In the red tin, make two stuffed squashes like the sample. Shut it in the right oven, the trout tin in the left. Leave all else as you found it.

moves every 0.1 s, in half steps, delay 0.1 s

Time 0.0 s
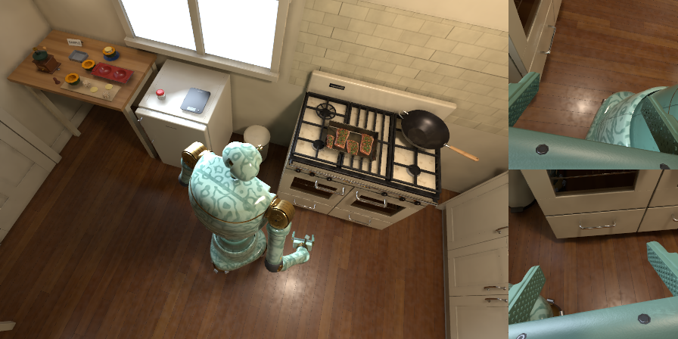C564 R594937349524564573597487480110e534849293 L504931428573563475467500406110e414857407

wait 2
B500497500
B500494500
B500491501
B500488501
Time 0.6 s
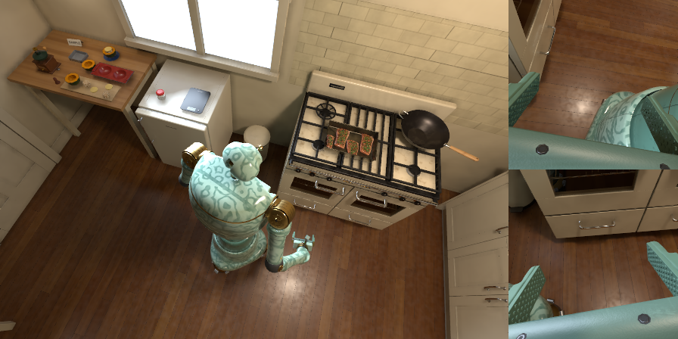C564 R596937349524564573597487480110e536849292 L505931428573563475467500406110e416857406

B500485501
B501483501
B501480501
B500477501
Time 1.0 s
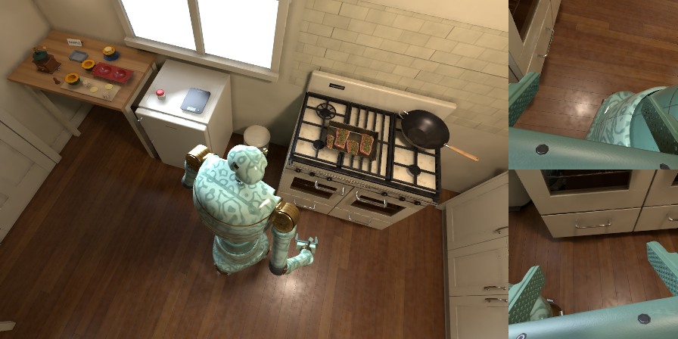C564 R601937345524564573597487480110e543849288 L511931424573563475467500405110e422857402

B500474502
B501472502
B501470502
B500468502
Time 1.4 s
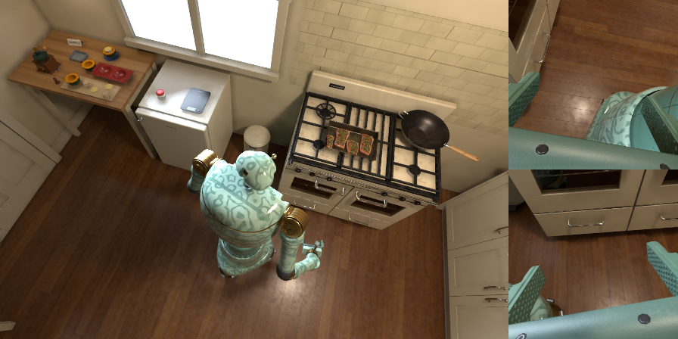C564 R611937339523564573597487481110e553849281 L520931417574563475468500405110e432857394

B500465502
B501462503
B501460503
B501459503
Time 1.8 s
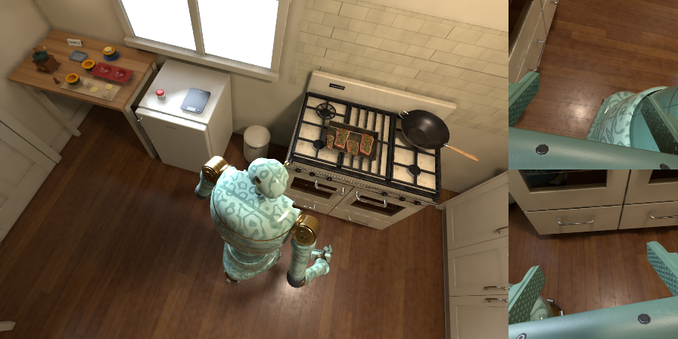C564 R624937331523564573597487481110e567849273 L533931409574563476469500405110e445857385

B501458502
B501455503
B501453503
B501452503
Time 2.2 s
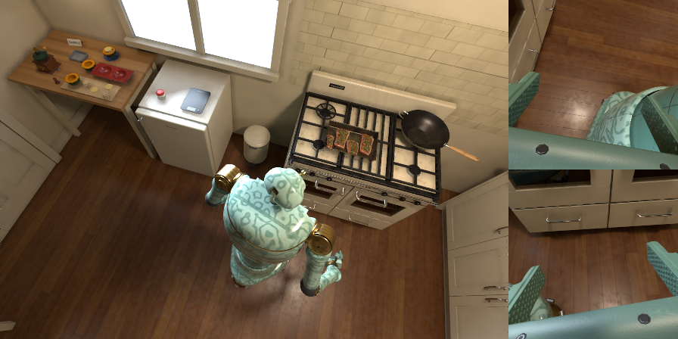C564 R640937322522564573597486482110e584849262 L548931398574563476469500405110e461857373

B501451503
B501450503
B501450503
B501449503
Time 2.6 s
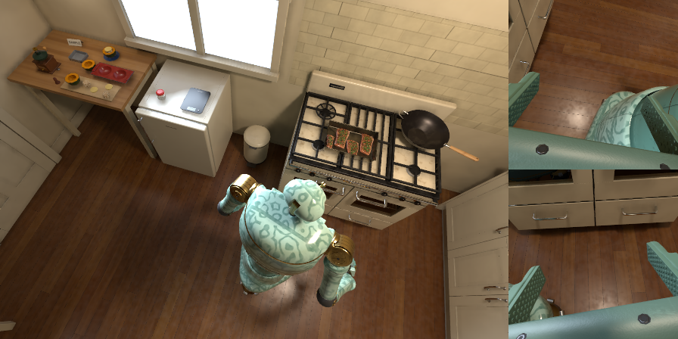C564 R658937311522564574598487483110e603849251 L566931387574563477470500405110e479857361

B501447504
B501446504
B501446503
B501447503
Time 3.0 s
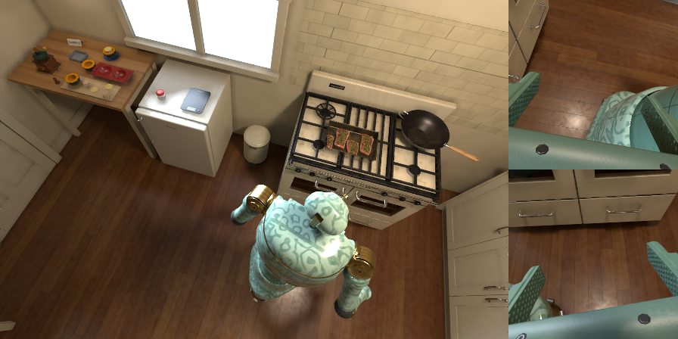C564 R678937300521564574598487484110e623849239 L584931374574563478471500404110e498857348

B501447504
B501446504
B501447503
B501447503
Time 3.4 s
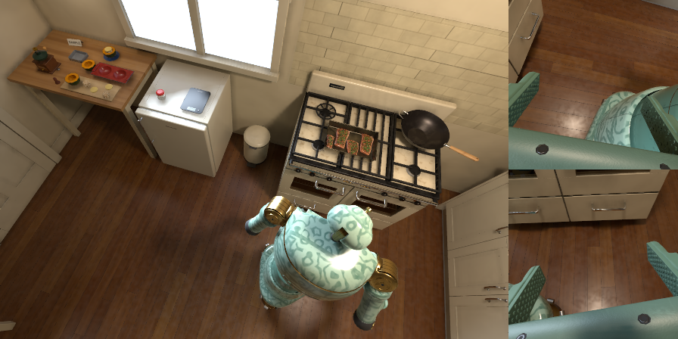C564 R698937289520564574598487485110e644849228 L604931362575563479472500404110e517857335

B501448504
B501448504
B501449503
B501450503
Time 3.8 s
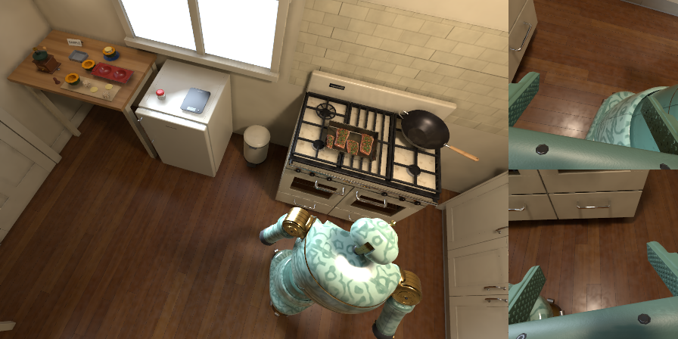C564 R717937278519564574598487486110e664849216 L622931351575563479473500404110e536857322

B501452503
B501454503
B501455503
B501456503
